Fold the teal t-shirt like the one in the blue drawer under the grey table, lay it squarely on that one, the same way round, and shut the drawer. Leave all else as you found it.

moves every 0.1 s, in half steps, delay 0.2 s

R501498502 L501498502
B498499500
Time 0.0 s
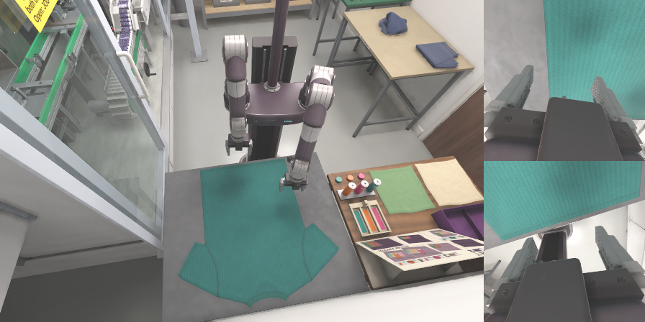C558 R493745411500600500400500500094e492626443 L557766372500600501400500500094e568651409

B493497501
B485494503
B477491505
B470487506
B463484506
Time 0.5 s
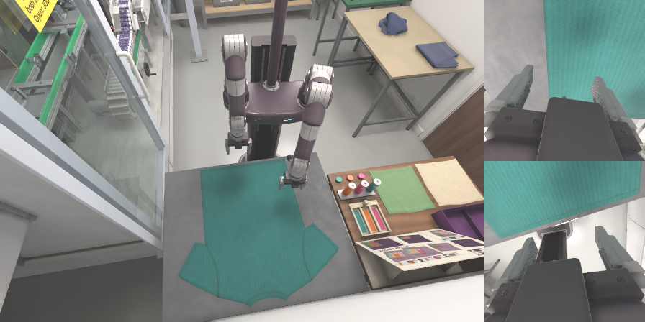C558 R491745416500600500400500500094e490626449 L556767377500600501400500499094e566651416

B457482507
B452480509
B447478510
B443476511
B439474511
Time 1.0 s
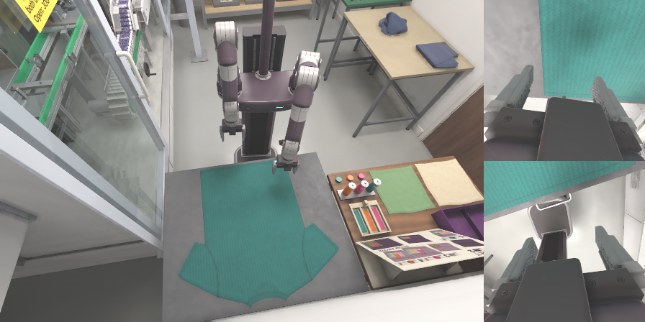C558 R483745439500600500400500497094e481626471 L548766402500600501400500496094e558651440

B436473512
B435473512
B434472512
B434472512
B436473512
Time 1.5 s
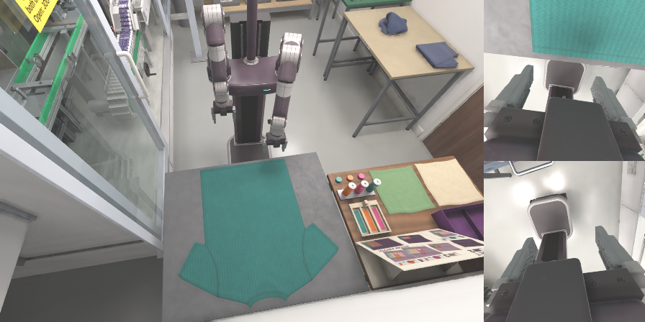C558 R470745471500600500400500492094e467626503 L537766437500600501400500492094e545651475

B437474512
B440475511
B444476510
B449478509
B455481509
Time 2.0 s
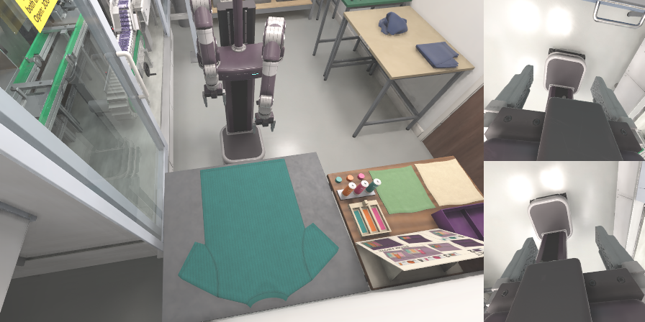C558 R456745501500600500401500488094e452626532 L525766470500600501401500488094e531651508

R502500499 B460484508
B466486506
B473489505
B481492503
B489495502
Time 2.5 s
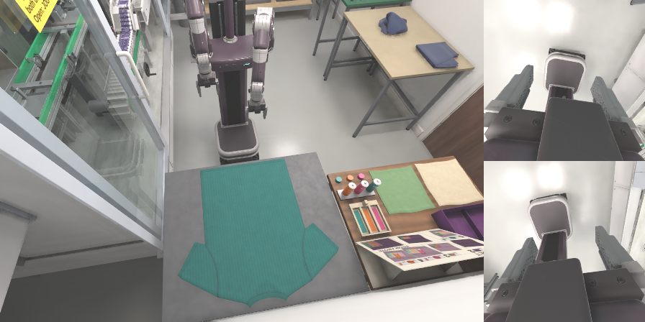C558 R447745519500600500401500485094e442626550 L516766490500600501401500485094e522651528

hold
hold
hold
hold
hold
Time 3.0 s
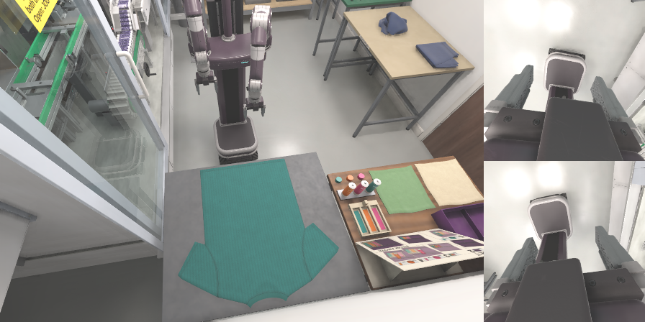C558 R446745521500600500401500485094e440626553 L515766492500600501401500485094e520651531

hold
L499500503
Re500502504 L500506500e500508500
Re498506511 L502512499e500514500
R501496502e496508517 L501516502e500518500
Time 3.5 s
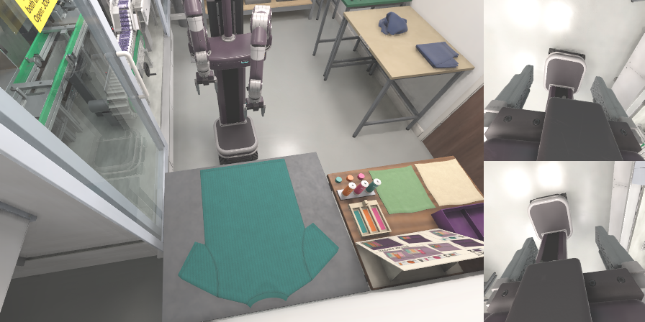C558 R446745521500600500401500485094e440626553 L515767492500600501401500485094e520652531

Re497510521 L500520504e500522500
Re496516524 L499526503e500528500
Re494520528 L501530502e500532500
Re494520528 L501534502e500536500
Re496520527 L501536502e499538498
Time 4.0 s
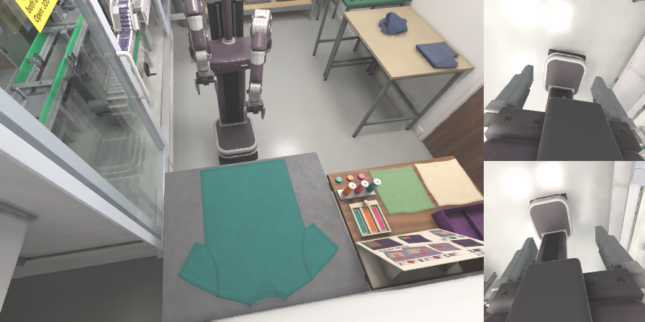C558 R446745521500600500401500485094e439629559 L515775492500600501401500485094e520659531

R501498502e496520524 L500538500e500538496
Re495520522 L501536502e500536496
Re496520519 L499530503e500532500
Re496522519 L499526503e499530503
Re495524522 L501528502e500530500
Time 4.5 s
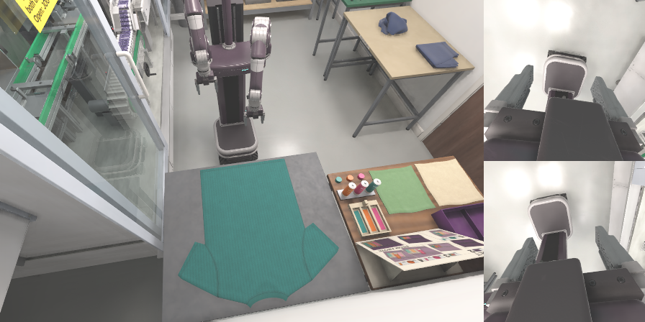C558 R446745521500600500401500485094e438635566 L515784492500600501401500485094e520669531

Re495524522 L501528502e500530500
Re496524519 L501528502e500530500
Re496524517 L499526503e500528500
Re496524517 L499526503e500528500
Re496524517 L501526502e500528500
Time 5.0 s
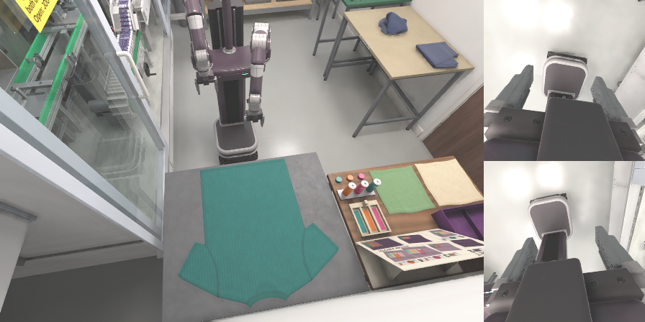C558 R446745521500600500401500485094e436641572 L515792492500600501401500485094e520676531

R501500502e497522514 L501524502e500528500
Re497522514 L501522502e500524500
Re499522513 L500516500e499520503
R499500503e498520511 L500510500e500516504
Re499510503 Le501506502
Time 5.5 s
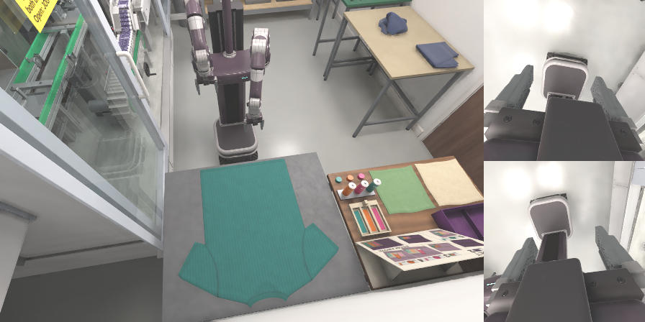C558 R446745521500600500401500485094e436647577 L515798492500600501401500485094e520683531

Re500502500 L499500503e500502500
Le499500498
Re501500497 Le500502500
hold
L501498502500500500460
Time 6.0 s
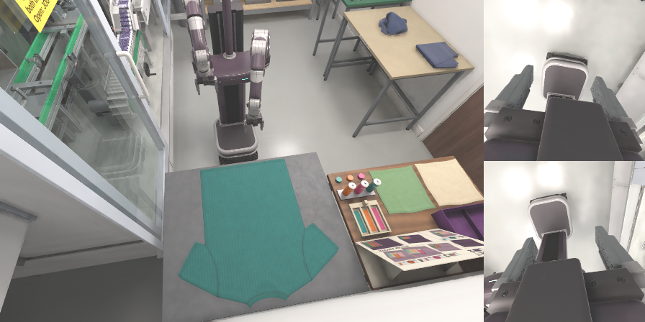C558 R446745521500600500401500485094e435648577 L515799492500600501401500485094e520684531

L496500490498510497460
L491504478493524493460
L488504470492530491475
L487504468492532491500
L485504469494532490500
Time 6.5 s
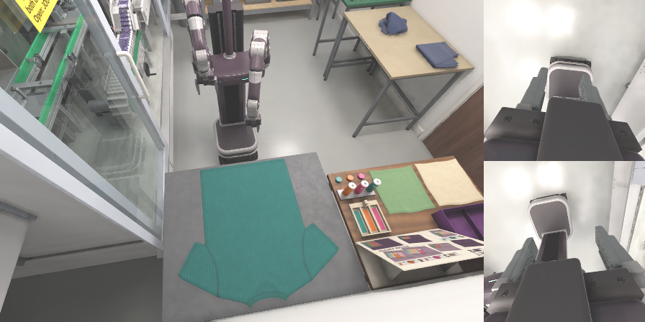C558 R446745521500600500401500485094e435648577 L513799488504600497400504499036e518686530

L487504468492530491500
L487504468492530491500
L487504468492532491500
L487504468492532491500
L487504468491530489500
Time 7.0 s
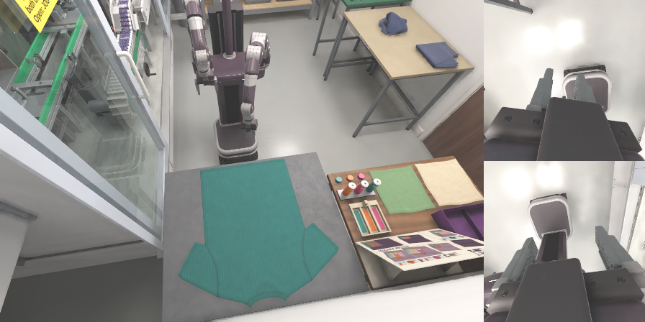C558 R446745521500600500401500485094e435648577 L510801479511599489405513527036e513691528

L487504468491530489500
L484502467492532491500
L485502469492532491500
L487504468492532491500
L487504468492530491500
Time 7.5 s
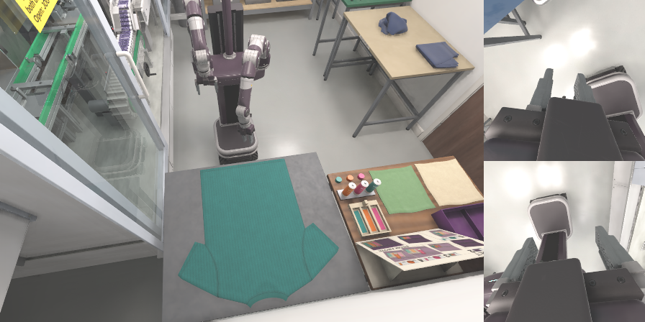C558 R445745521500600500401500485094e435648577 L506803469515596478418524553036e510695527

L486504466492530491500
L484502467492532491500
L485502469492532491500
L484502467490530492500
L485504469492530491500
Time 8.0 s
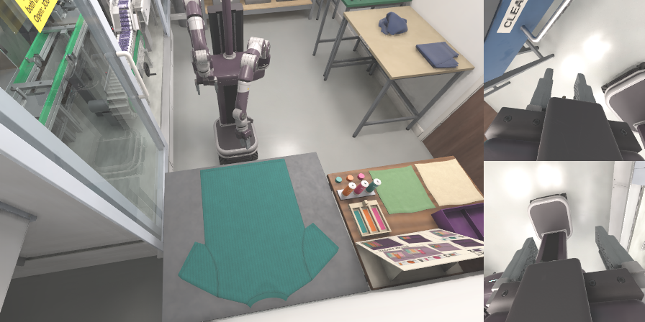C558 R445745521500600500401500485094e435648577 L502804460515593468440534572036e507700525

L484502467492532491500
L484504467492532491500
L485502469492530491500
L484502467490530492500
L485504469492532491500
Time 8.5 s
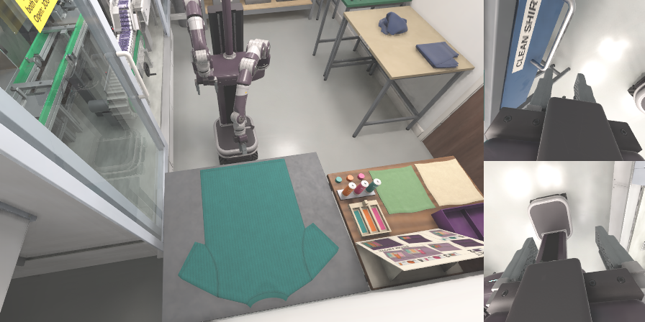C558 R445745521500600500401500485094e435648577 L497806451512590458466544583036e506706524

L485502469492530491500
L491500478494520494500
L496498493496508498500
hold
hold
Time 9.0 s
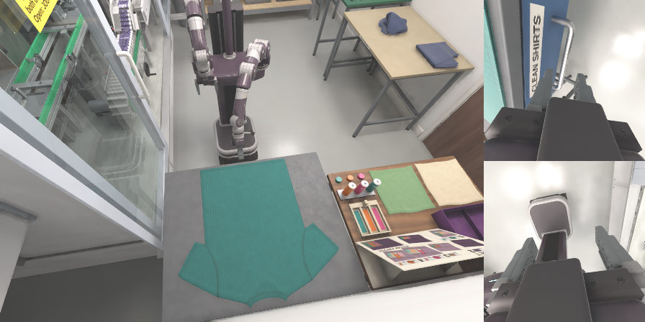C558 R445745521500600500401500485094e435648577 L494807445508587451487550586036e505710522

hold
hold
hold
L502496503
hold
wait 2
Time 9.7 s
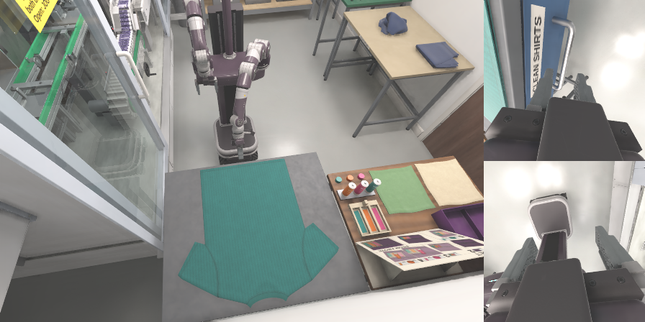C558 R445745521500600500401500485094e435648577 L494806445508587450487550586036e505709522

L501500502
L502504499
L502508496
L502508496
L502508496
L502508496
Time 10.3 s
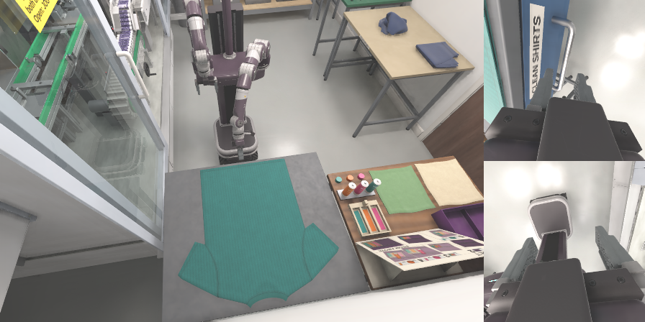C558 R445745521500600500401500485094e435648577 L495808444508587451487550586036e505711522

L502508496
L502508496
L501506494
L501508497
L501508497
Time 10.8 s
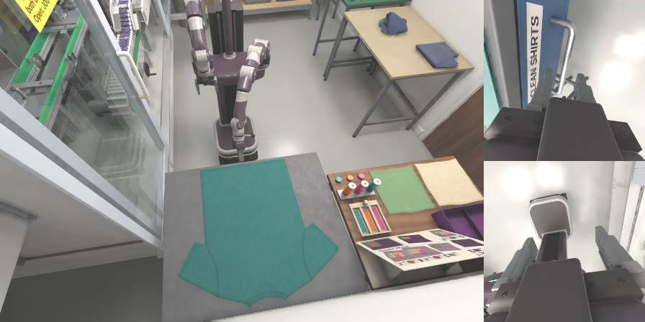C558 R445745521500600500401500485094e435648577 L495811442508587451487550586036e506715521

L502508496
L502508496
L502508496
L502508496
L502508496
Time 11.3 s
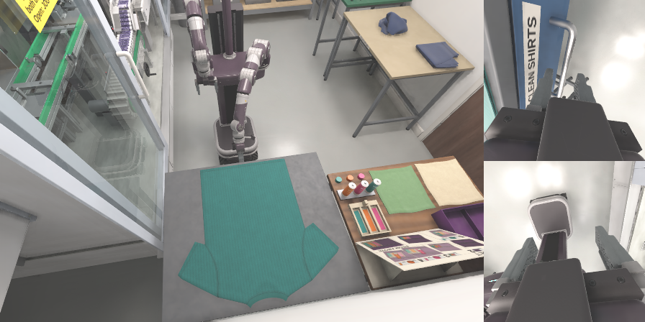C558 R445745521500600500401500485094e435648577 L495814441508587451487550586036e506718520

L502508496
L502506496
L502508496
L501510497
L500508496
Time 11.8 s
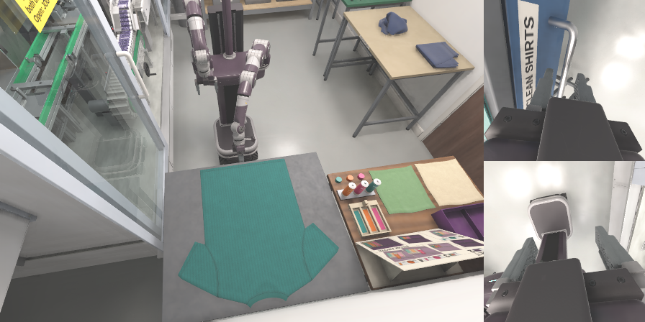C558 R445745521500600500401500485094e435648577 L495816439508587451487550586036e506722520

L502506496
L502506496
L501508497
L501508497
L502508496
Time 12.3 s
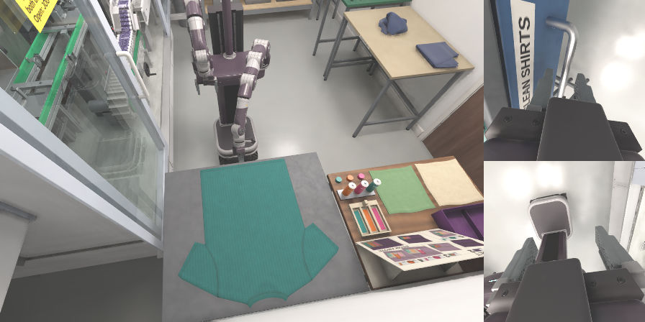C558 R445745521500600500401500485094e435648577 L495819438508587451487550586036e506726519

L501506494
L502508496
L502508496
L502510499
L501508497
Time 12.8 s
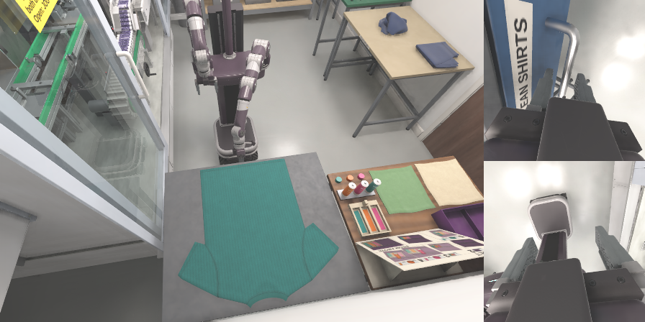C558 R445745521500600500401500485094e435648577 L496822436508587451487550586036e507731519

L502506496
hold
L500500500
hold
hold
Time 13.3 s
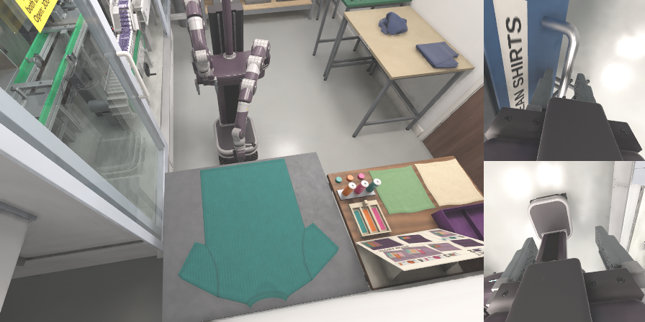C558 R445745521500600500401500485094e435648577 L496824435508587451487550586036e507735519

L501496502500500500464
hold
hold
hold
hold
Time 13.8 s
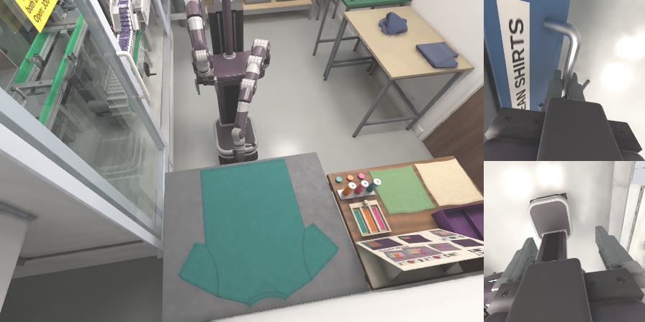C558 R445745521500600500401500485094e435648577 L496823435508587451487550586012e507734519

hold
L500502507
L497502521
L496502538
L493502549
L493502552
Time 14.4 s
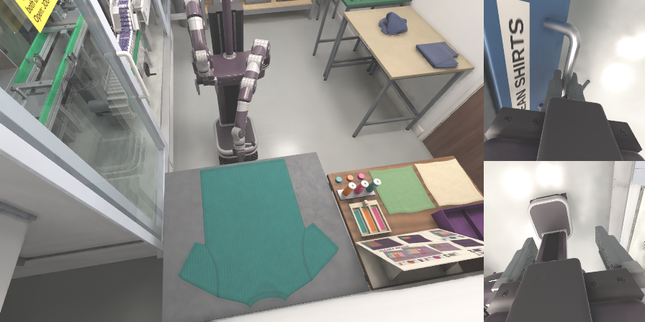C558 R446745521500600500401500485094e435648577 L495823438507586450487551585012e506730520

L493502552
L493500549504500500500
L493500549
L493500549
L494500551
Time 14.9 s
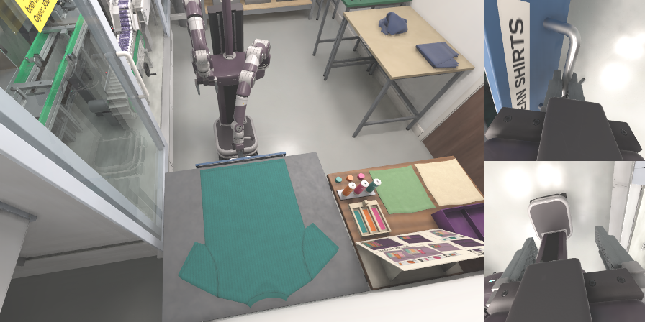C558 R446745521500600500401500485094e435648577 L494823450507587450487550586011e504722524

L493500549
L493500549
L493500549
L494500546
L494500546500502500500
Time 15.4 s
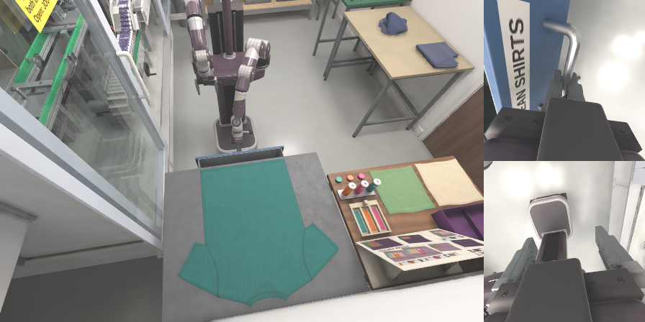C558 R445745521500600500401500485094e435648577 L492823462507587451487550586011e503719532

L494498546
L494498546
L494498546
L494498546
L495498544
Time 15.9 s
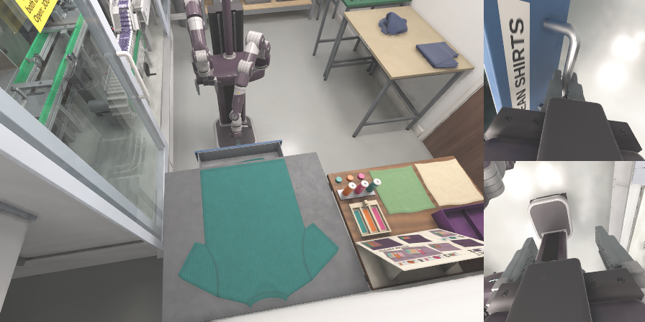C558 R445745521500600500401500485094e435648577 L490823474506586450487551585011e503717541

L493498545
L494498546502500499500
L494498546
L495498544500500500500
L493498545
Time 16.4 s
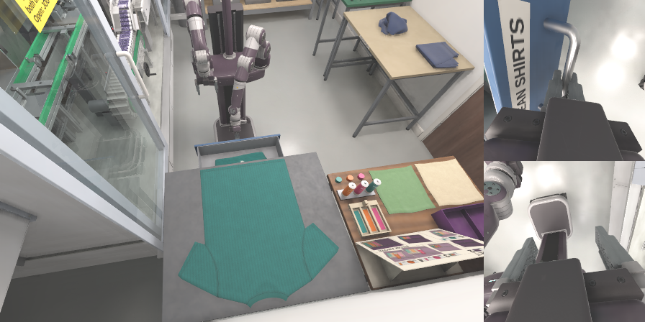C558 R445745521500600500401500485094e435648577 L488823485506586450487551585011e503716549

L493498545
L495498544
L495496544
L495496541
L496496524
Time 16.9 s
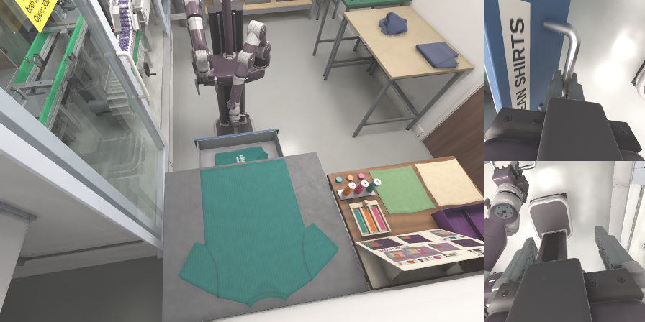C558 R445745521500600500401500485094e435648577 L487823497506586449487551585011e503714558

hold
hold
hold
L500496504
L498496508
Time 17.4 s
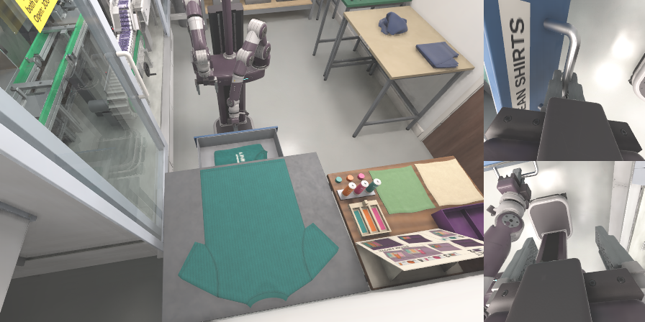C558 R446745521500600500401500485094e435648577 L486823500506586450487551585011e503713558

L499496513
L498496515
L498496515
L497496514
L499496513
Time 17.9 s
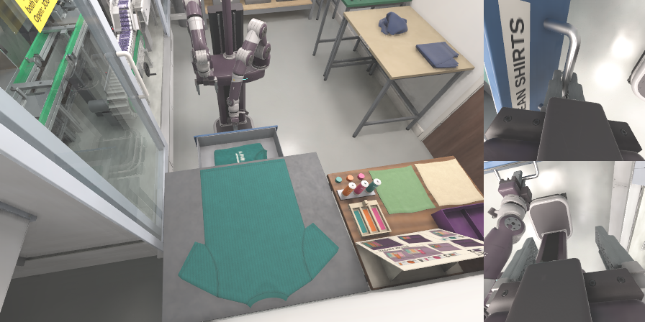C558 R445745521500600500401500485094e435648577 L486823502506586450487551585011e502712559

L497496514
L498496515
L498496515
L498496515
L498496515
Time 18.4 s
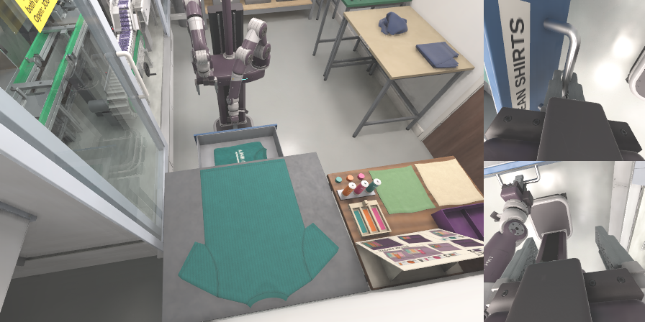C558 R445745521500600500401500485094e435648577 L486823505506586450487551585011e501711560

L497496514
L497496514
L497496514
L497496514
L498496515
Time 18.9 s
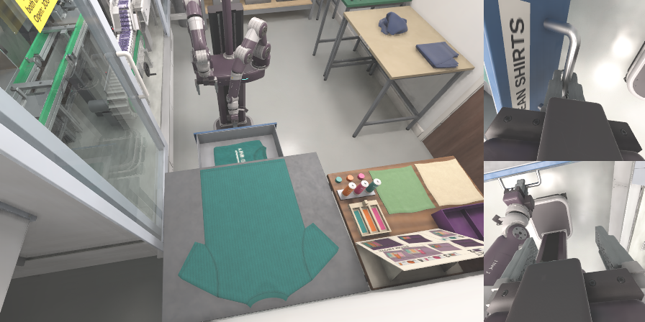C558 R446745521500600500401500485094e435648577 L485823508506586450487551585011e500710561

L496496517
L497496514
L497498514
L497498514
L496498517
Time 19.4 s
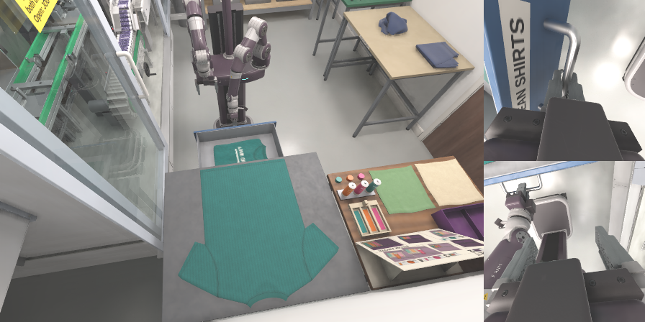C558 R446745521500600500401500485094e435648577 L485823511506586450487551585011e499709562

L497498514
L497498514
L497498514
L495498515
L497498514
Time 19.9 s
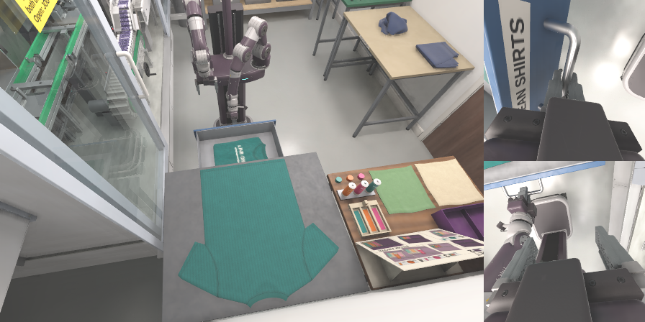C558 R446745521500600500401500485094e435648577 L484823514506586450487551585011e498709563

L497498514
L497498514
L495498515
L495498515
L495498515
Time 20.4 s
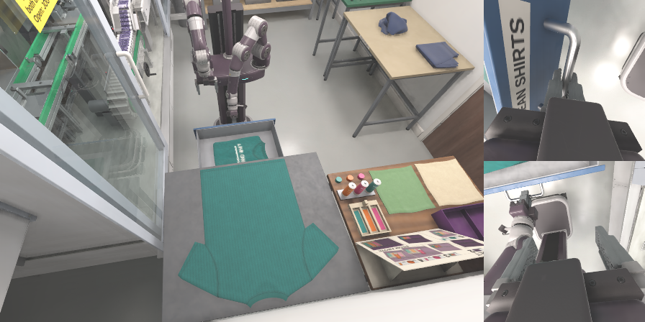C558 R446745521500600500401500485094e435648577 L484823517506586450487551585011e497708564

L497498514
L497498514
L497498514
L497498514
Re500502500 L496498512e489494498
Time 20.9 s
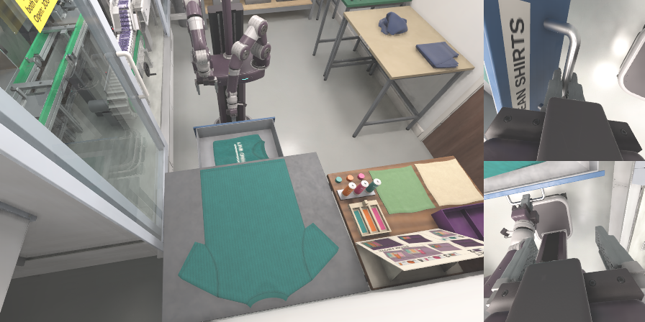C558 R446745521500600500401500485094e435648577 L483823521506586450487551585011e496707566

hold
L497498507
Re500502500 Le485492488
hold
Re500502500 L498498504e485492488
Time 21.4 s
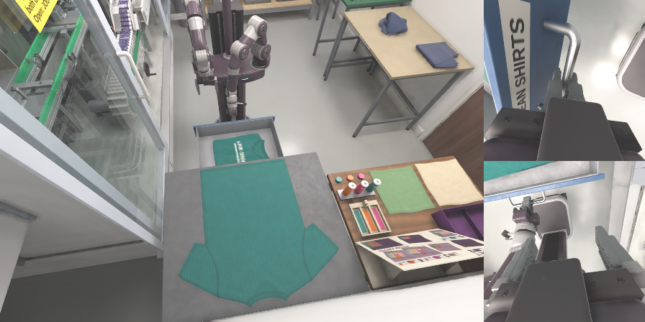C558 R446745521500600500401500485094e435649577 L483823522506586450487551585011e494706565

L496498505
hold
hold
hold
R525504477
R550510452
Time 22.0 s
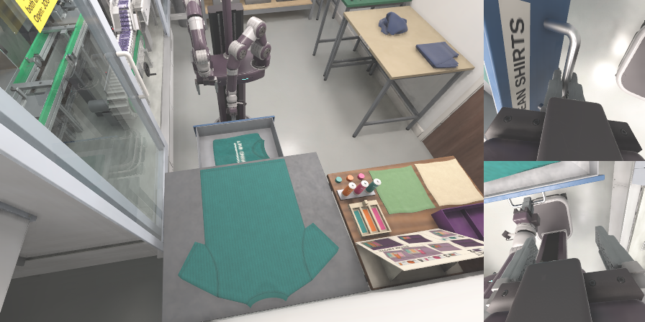C558 R446745521500600500401500485094e435649577 L483823523506586450487551585011e492706563

R560514441 L498498501
R560514441 L497498499501500502500
R559512444
R559512444
R561514443
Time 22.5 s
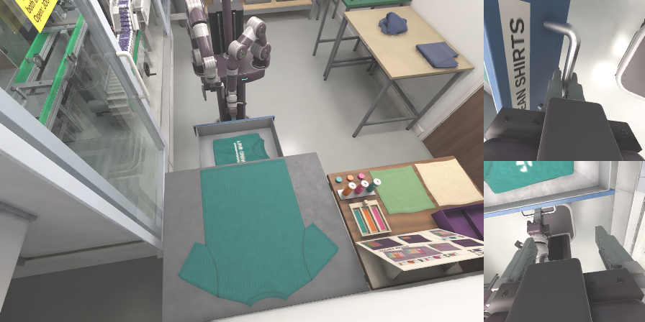C558 R458748508499600501401499485094e442652560 L483823523506586450487550585011e492705563

R560514441
R560512441
R561512443
R561512443498500497500
R557512447
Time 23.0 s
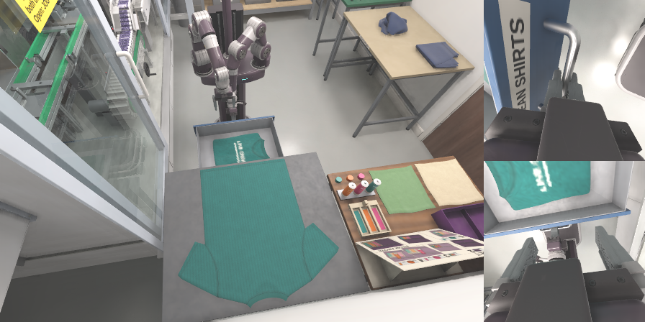C558 R474752492499600501401499485094e452659544 L483823523506586450487550585011e492705563

R535506466
hold
hold
hold
hold
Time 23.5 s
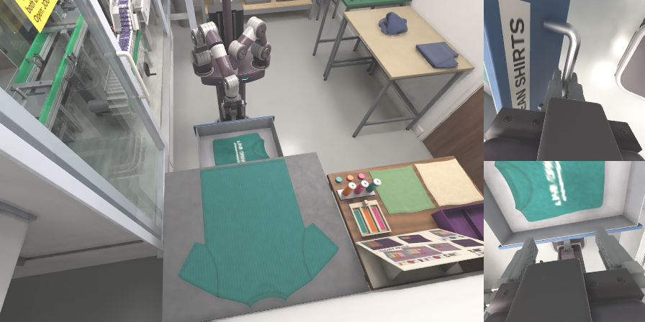C558 R483754483500600500401500485094e457664538 L483823523506587450487550586011e492705563

hold
hold
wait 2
R496498500 L500498488
R486498497 L503498467
R480498494 L505498452
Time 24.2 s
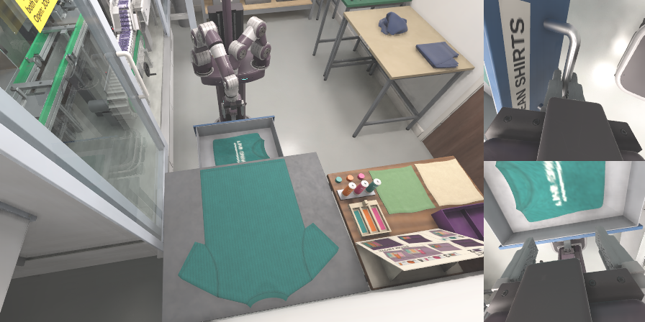C558 R483754483500600500401500485094e456664538 L483823522506587450487550586011e492705563

R476500492 L506498446
R476500492 L507498448
R477500493 L507498448499498498500
R477498493 L507498451
R477498493 L507498448
